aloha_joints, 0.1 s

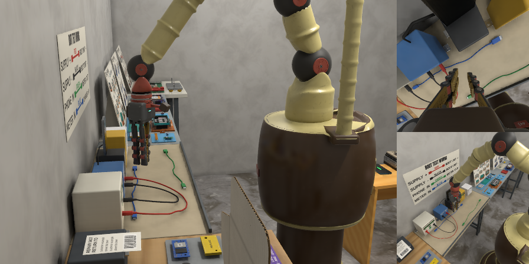R joints -14 22 30 91 5 36 30, 585 156 93, 1 5 -100, -34 -94 -5, 24. Torso joints 253. Base. Camera 401 1433 538, 1 -96 -27, -100 -1 -1
[-0.249, 0.375, 0.528, 1.593, 0.086, 0.623, 0.528, 0.18, 0.253, 0.000, 0.000, 0.000]

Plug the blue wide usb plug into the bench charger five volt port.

[-0.178, 0.348, 0.543, 1.627, 0.119, 0.566, 0.732, 0.18, 0.253, 0.000, 0.000, 0.000]
